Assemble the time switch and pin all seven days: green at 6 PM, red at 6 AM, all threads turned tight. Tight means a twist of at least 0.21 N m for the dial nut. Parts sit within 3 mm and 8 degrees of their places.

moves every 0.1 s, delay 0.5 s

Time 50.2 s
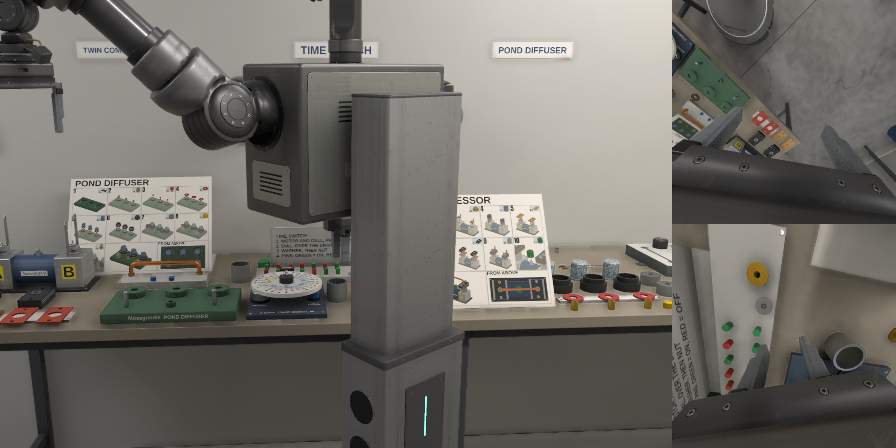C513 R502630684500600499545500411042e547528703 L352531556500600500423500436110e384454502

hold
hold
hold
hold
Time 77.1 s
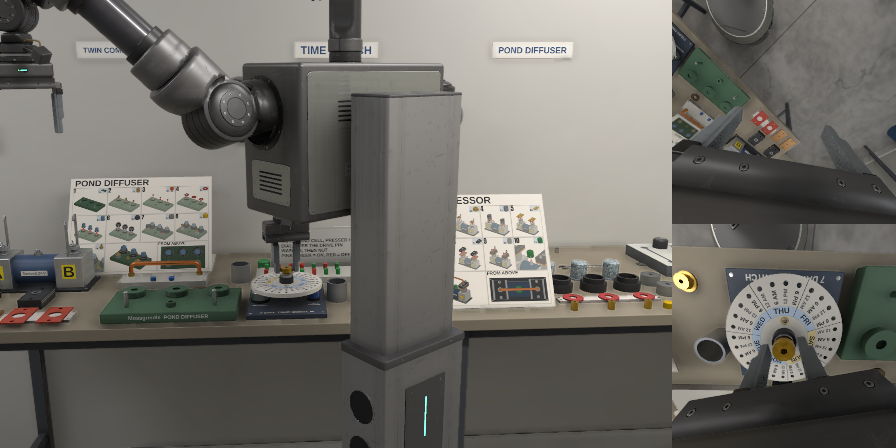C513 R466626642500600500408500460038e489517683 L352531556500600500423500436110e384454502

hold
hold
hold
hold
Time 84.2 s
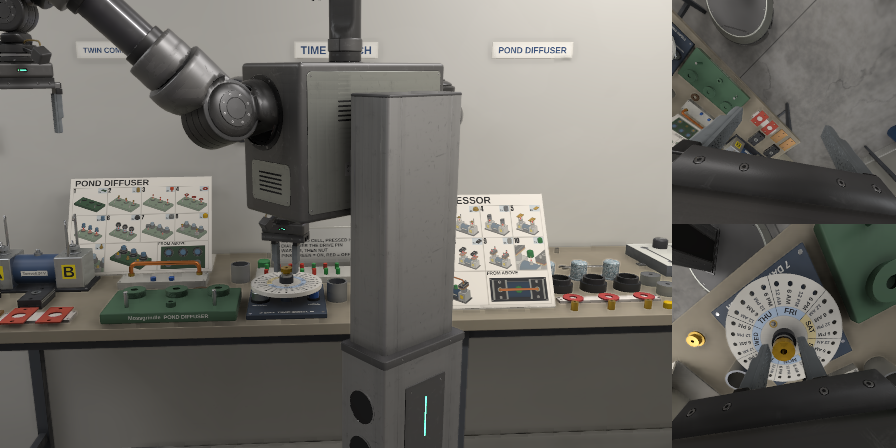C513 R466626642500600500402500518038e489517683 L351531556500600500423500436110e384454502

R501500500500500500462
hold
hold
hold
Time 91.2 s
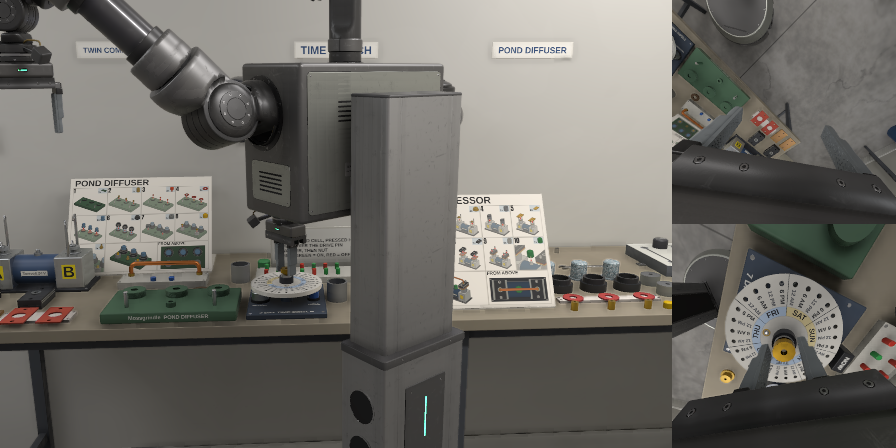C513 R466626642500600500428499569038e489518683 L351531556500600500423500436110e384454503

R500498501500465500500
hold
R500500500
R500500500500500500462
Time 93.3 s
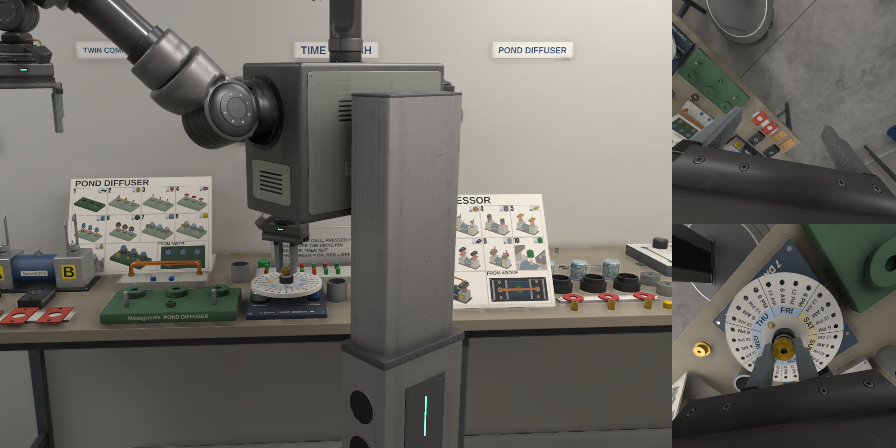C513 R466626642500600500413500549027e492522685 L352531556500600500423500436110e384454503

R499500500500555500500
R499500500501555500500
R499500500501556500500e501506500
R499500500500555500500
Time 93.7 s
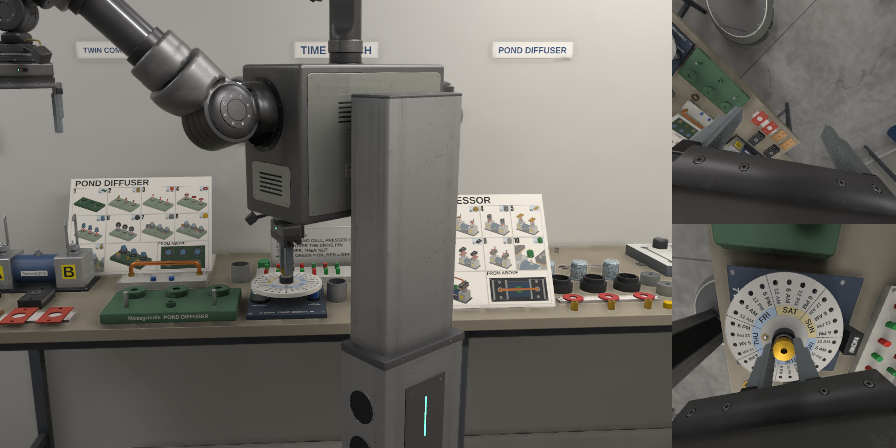C513 R466626642500600500472500596027e494526686 L352531556500600500423500436110e384454503

R499500500501555500500
R499500500501554500500e501506500
R499500500500554500500
R499500500500555500500e500501500
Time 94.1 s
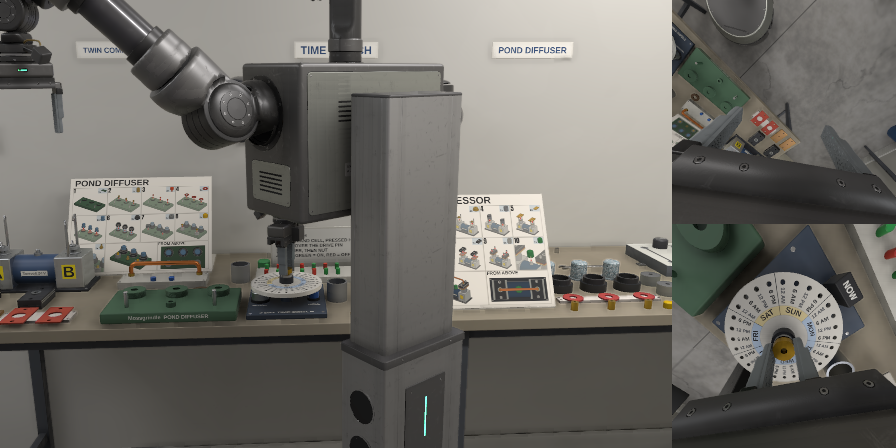C513 R466626642500600500547500588027e495529687 L352531556500600500423500436110e384454503

R499500500500555500500e496494498
R499500500500555500500
R499500500500555500500e500501500
R500500500500555500500
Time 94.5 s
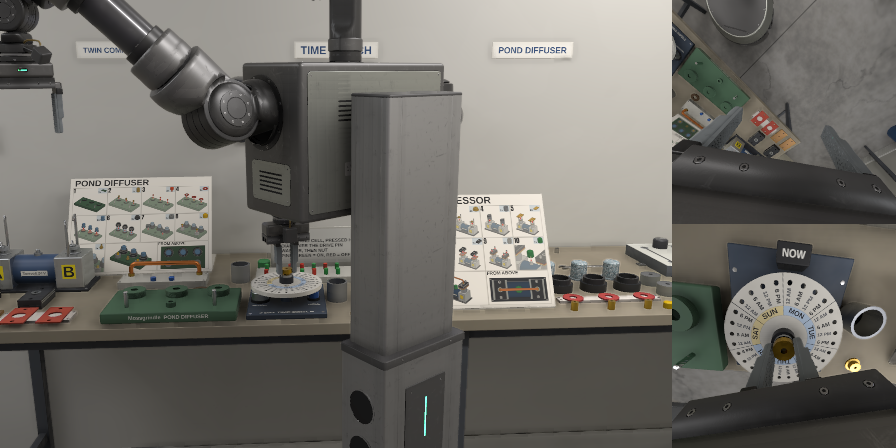C513 R466627642500600500595500530027e496531687 L352531556500600500423500436110e384454502

R500500500500554500500e501503500
R500500500500551500500e496493498
R500500500500533500500
R500500500500514500500
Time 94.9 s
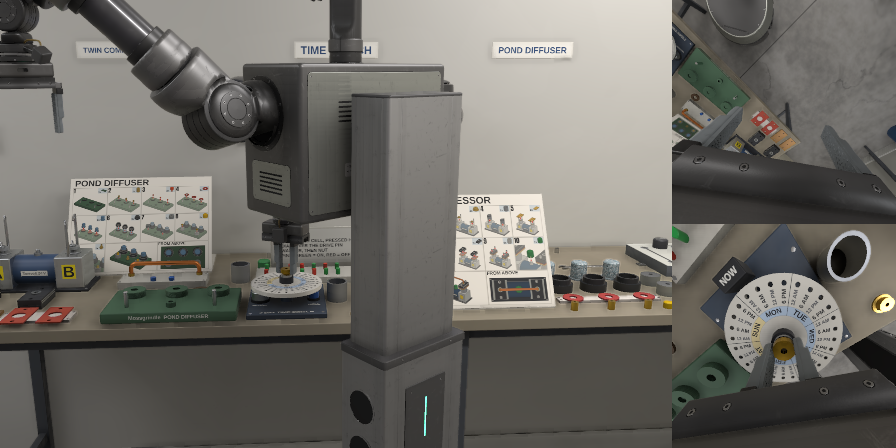C513 R466627642500600500589500455027e496531687 L352531556500600500423500436110e384454503

hold
hold
hold
R500500500500509500500
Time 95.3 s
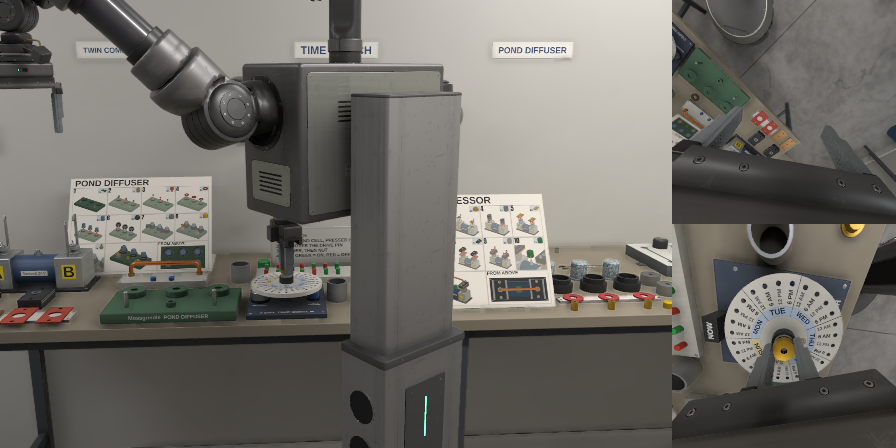C513 R466627642500600500534500406027e496531687 L352531556500600500423500436110e384454503

R500500500500515500500
R500500500500512500500
hold
hold
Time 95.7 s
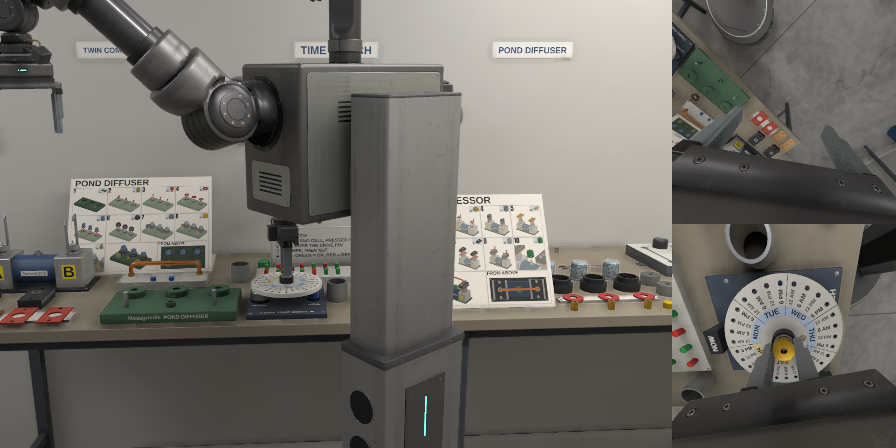C513 R466627642500600500523500403027e496530687 L351531556500600500423500436110e384454503

R500500500500502500511
hold
hold
hold
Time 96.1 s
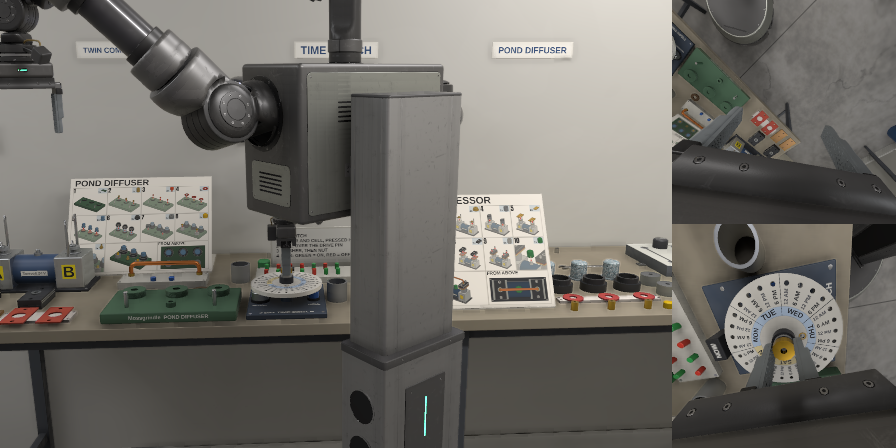C513 R466627642500600500511500401027e496531687 L351531556500600500423500436110e384454503

R500498500
R500489501
R500479504
R500476519500497500500
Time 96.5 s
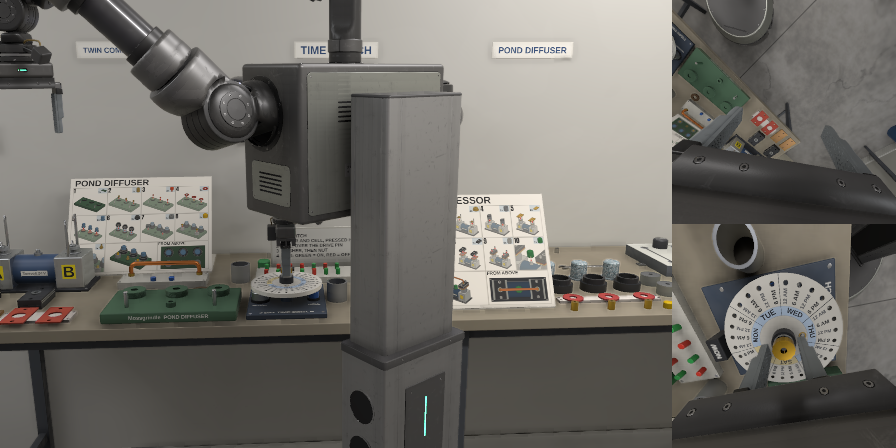C513 R466627642500600500510500400038e496531687 L351531556500600500423500436110e384454503

R500482535500492500485
R500493547500487500500e528485516
R500504550500483500500e526492514 Le500500499
R500511551500481500500e523499511
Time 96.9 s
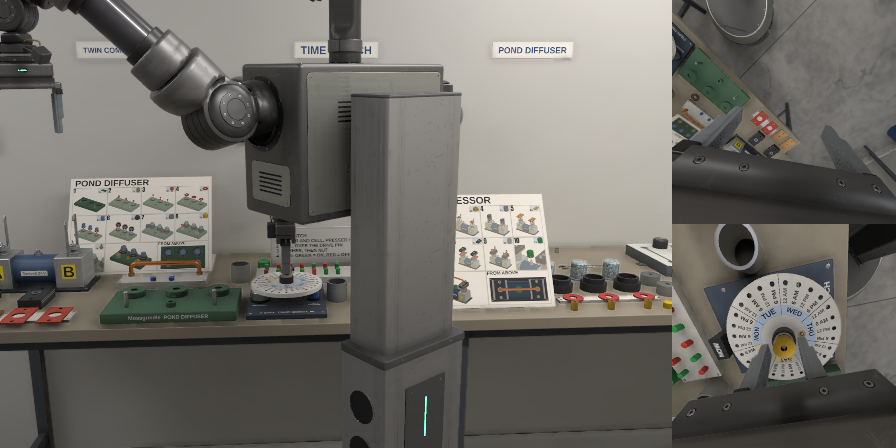C513 R466624642500600500509500400038e496530687 L351531556500600500423500436110e384454503

R499514550500481500500e520502509 Le500499500
R499517547500481500500
R500520546500481500500
R500524543501480500500
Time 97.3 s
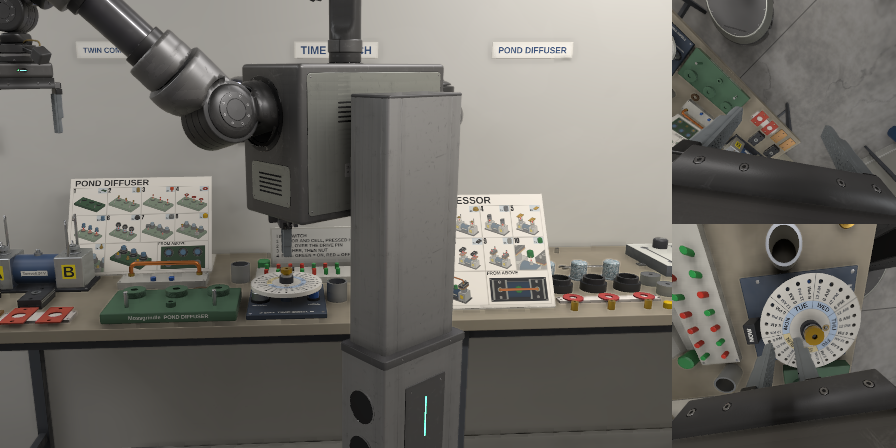C513 R465618656500600500522500403023e504522692 L352531556500600500423500436110e384454503

R500529539501481500500
R500532527501481500500
R500532514500481501500
R499524504500484501500
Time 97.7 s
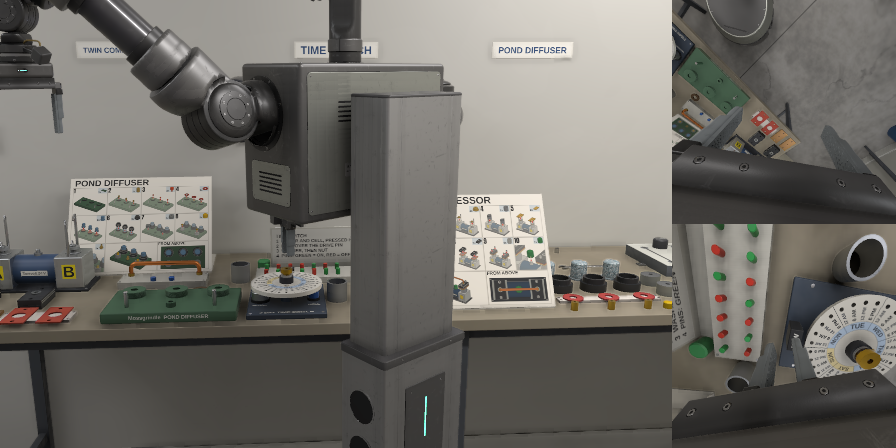C513 R465624676500600499547499412023e512523696 L351531556500600500423500436110e384454503

R500516500500488500500
R499507499501494500500
hold
hold
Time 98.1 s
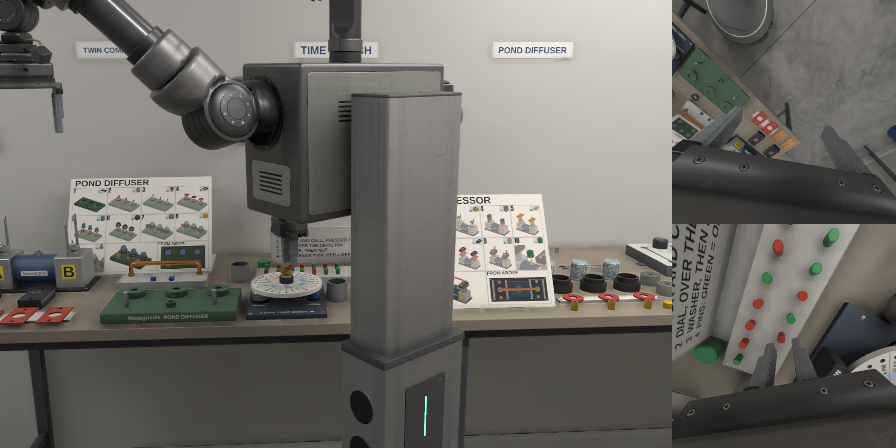C513 R465636690501600500569499428023e513529696 L352531557500600500423500436110e384454503

hold
R501500500
R501500500500500500477
hold
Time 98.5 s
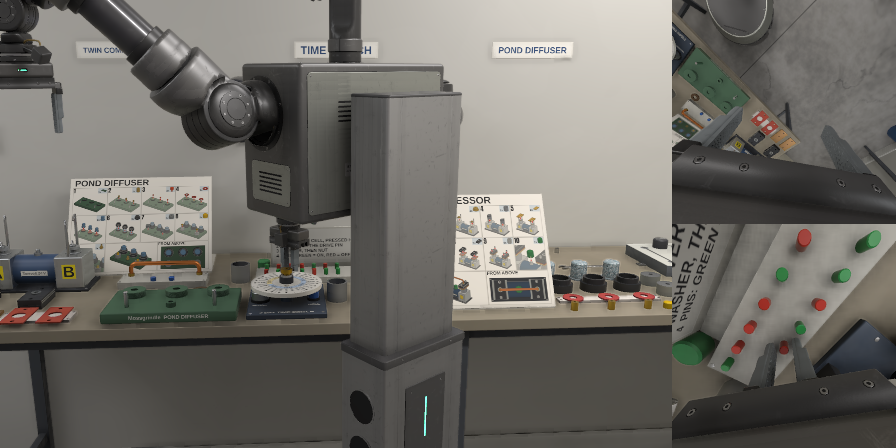C513 R464642691500600500579500438023e511533695 L351531556500600500423500436110e384454503

hold
hold
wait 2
R500498500
R500488500
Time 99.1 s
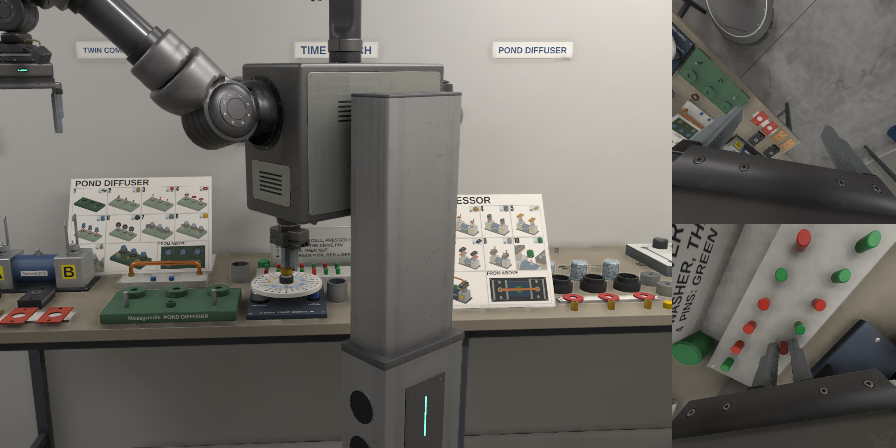C513 R465642691500600500579500438012e511533695 L351531556500600500423500436110e384454503

R500477499500499500500
R501468494500492500500
R502465485500485500500
R504470475499481500500
R505478467499481500500
R505486462500481500500
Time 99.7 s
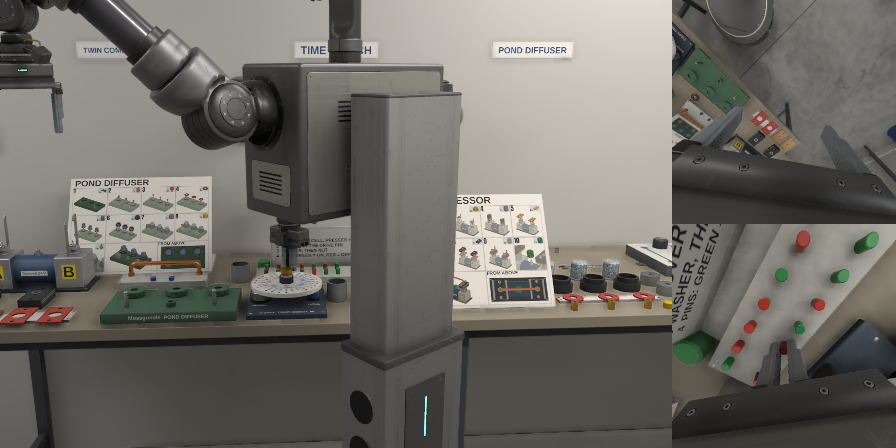C513 R465641691500600500579500438011e512532695 L351531556500600500423500436110e384454503

R505491460500480500500
R505497461500480499500
R505501463499481499500e484499493
R504507472499480500500e486502494
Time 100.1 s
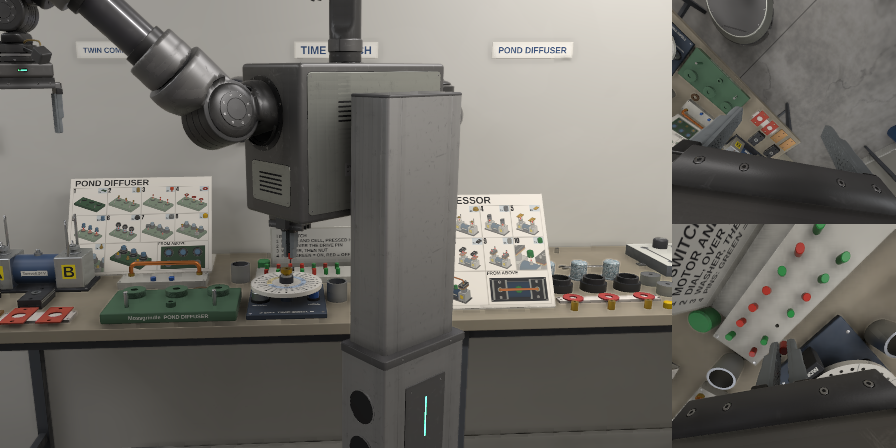C513 R465628685500600500588500453011e514522697 L352531556500600500423500436110e384454503

R502510484500482500500
R501508494500488500500
hold
hold
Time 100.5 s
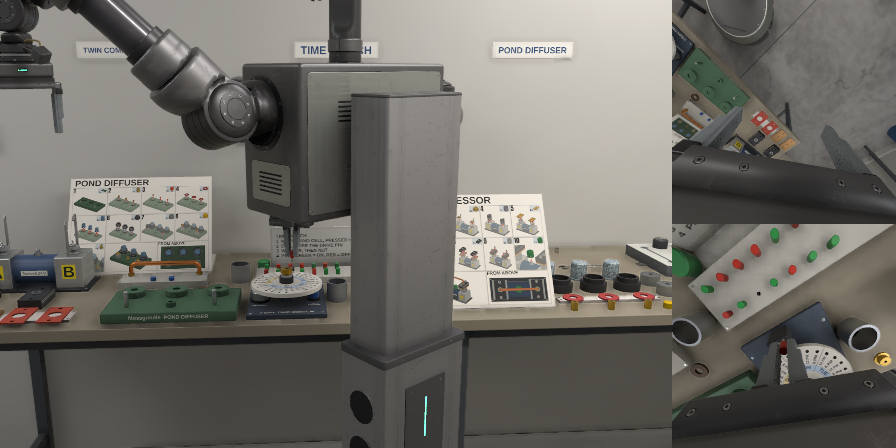C513 R468624670500600500598500479011e511519696 L352531556500600500423500436110e384454503

hold
hold
R500502499
R500504499
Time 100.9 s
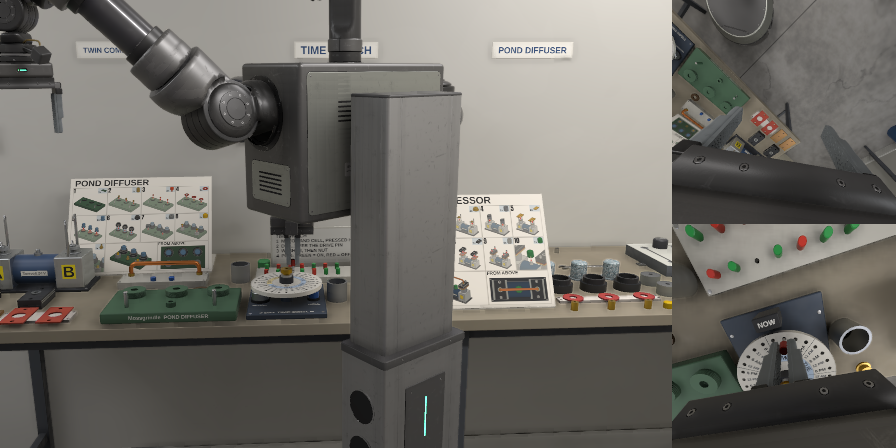C513 R469627661500600500600500503011e506521694 L351531556500600500423500436110e384454503

R501506500
R501508500
R500512500
R500515500
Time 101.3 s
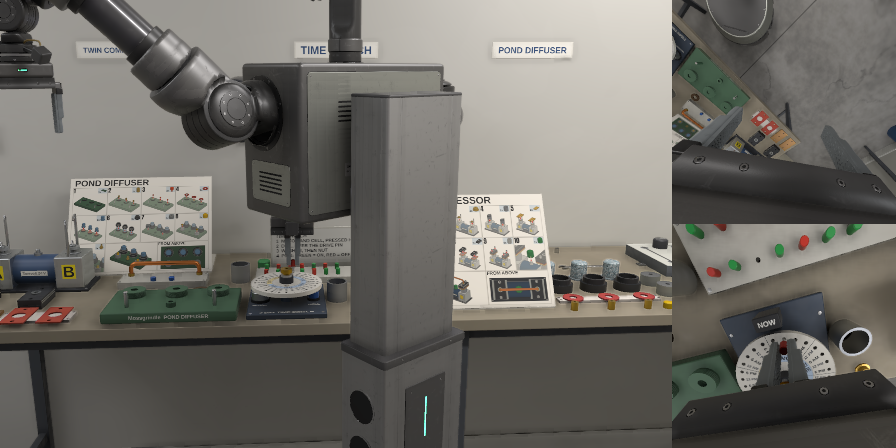C513 R469627661500600500600500503011e506521694 L352531556500600500423500436110e384454503

R500512500
hold
hold
hold
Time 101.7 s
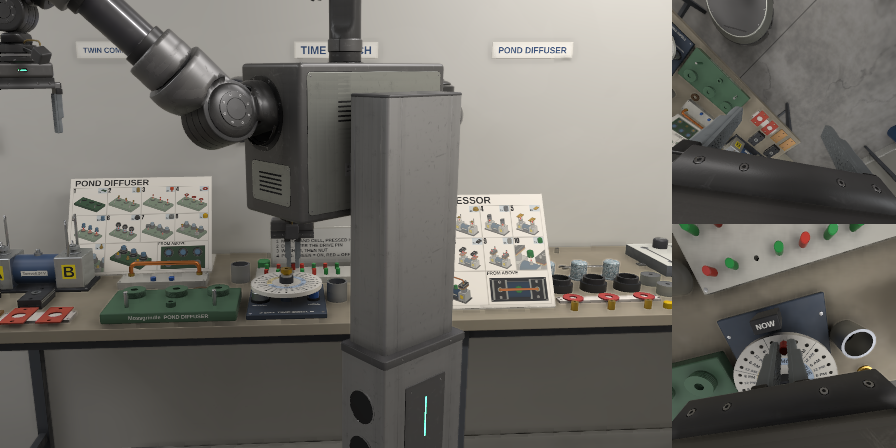C513 R469629661500600500600500503011e506523693 L351531556500600500423500436110e384454503

R500503500
R500500500500500500512
hold
hold
hold
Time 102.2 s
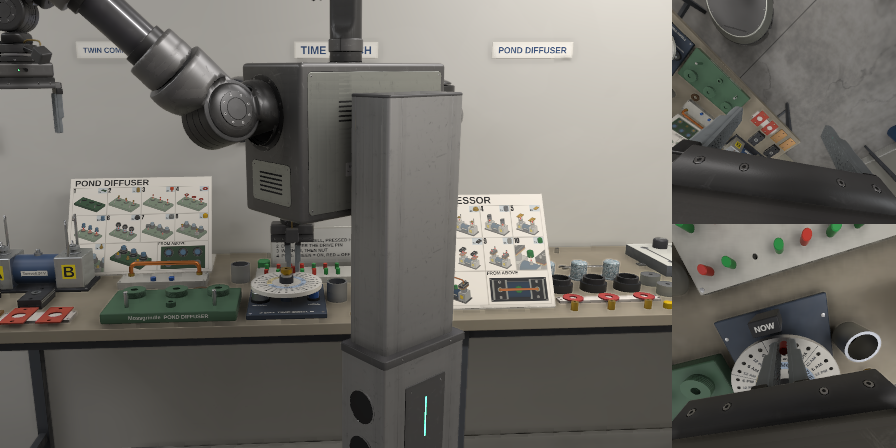C513 R469631661500600500600500503011e506525693 L352531556500600500423500436110e384454503

R501497500
R501488501
R501479504500501500500
R502477516500504500500
R504482528500508500500
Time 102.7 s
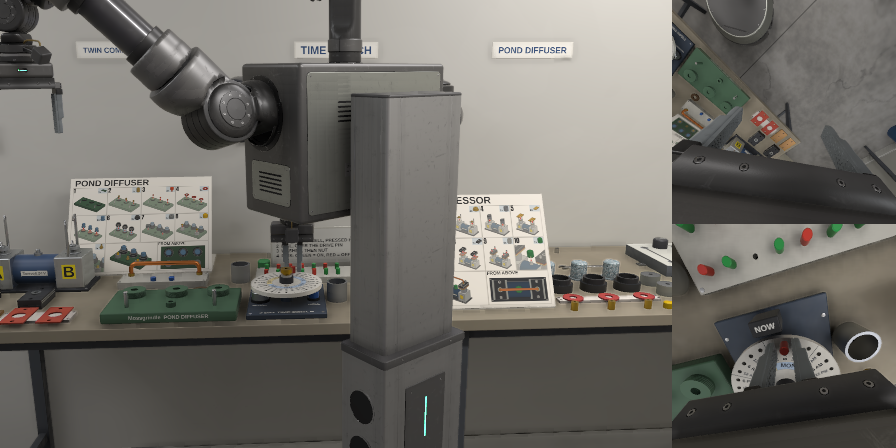C513 R469632661500600500600500503023e505525693 L351531556500600500423500436110e384454503

R506491538500513500500
R507501540500517500500
R507509540500519500500e519504507
R506514538500520500500e515509506
